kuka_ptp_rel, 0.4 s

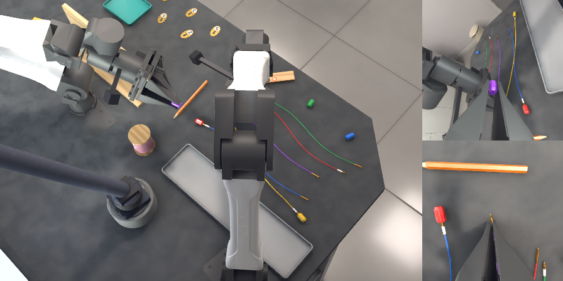R joints 46 32 92 51 76 110, 302 65 13, -11 23 -97, 90 44 0, 3. L joints 48 -60 163 12 81 111, 185 57 159, 48 -78 -41, -56 9 -82, 11. Camera -44 -473 1073, 22 40 -89, 77 -64 -9

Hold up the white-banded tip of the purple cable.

R: PTP_REL {A1 0.06, A2 0.02, A3 -0.48, A4 0.88, A5 0.51, A6 -0.02}
R: GRIP(0.0)
L: GRIP(8.1)
